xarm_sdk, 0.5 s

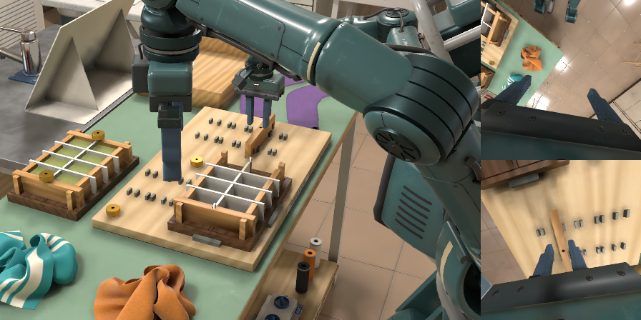R 295 -603 96, -1 0 -100, 91 -42 -1, 29. L 469 117 447, 0 0 -100, 0 100 0, 110. Base. Camera 438 844 867, -6 -85 -52, -100 5 3
right.set_servo_cartesian([294.9, -603.4, 95.9, -179.3, 0.1, 65.1])
right.set_gripper_position(226)
left.set_servo_cartesian([469.1, 117.2, 446.7, -180.0, 0.0, 180.0])
left.set_gripper_position(850)
base.move(0.0, 0.0, 0.0)

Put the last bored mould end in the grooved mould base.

right.set_servo_cartesian([294.2, -602.6, 87.6, -179.5, 0.2, 65.2])
left.set_servo_cartesian([468.9, 117.4, 446.7, -180.0, 0.0, 180.0])
